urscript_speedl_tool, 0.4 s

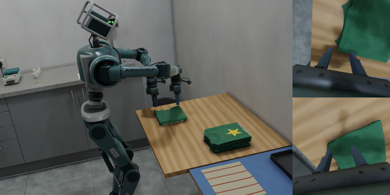R 106 891 1956, -4 100 -8, -1 -8 -100, 52. L -38 899 1975, 6 100 -6, 22 -7 -97, 49. Base. Camera 970, -4 39 92, 99 11 0

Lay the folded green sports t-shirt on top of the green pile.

speedl(in_tool([-0.011, -0.067, 0.008, -0.03, 0.00, -0.37]), a=5) # right
rq_move(136) # right
speedl(in_tool([0.010, 0.017, 0.006, -0.03, 0.01, 0.00]), a=5) # left
rq_move(143) # left
set_base([0.000, 0.000, 0.000])
